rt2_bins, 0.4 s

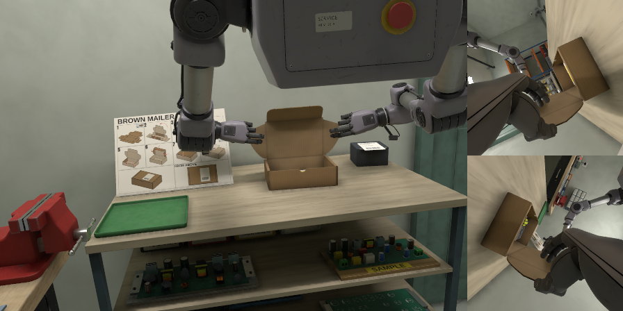R 629 -180 1012, 71 65 -26, -67 74 0, 41, tips 13 17 124, 23 73 125, 5 73 125, -11 41 62, -27 38 56. L 633 121 1011, 69 -67 -26, 70 72 -1, 43, tips 14 -15 124, 23 -73 125, 5 -73 124, -11 -41 62, -27 -38 56. Base. Camera -587 179 1268, 97 2 -25, 0 -100 -8

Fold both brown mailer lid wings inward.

0 134 124 128 128 128 128 130 128 121 128 128 131 128 128 131 128 128 128 131 128 128 131 135 132 128 128 128 128 131 128 133 128 128 125 128 128 126 128 128 129 131 128 129 131 128 128 128
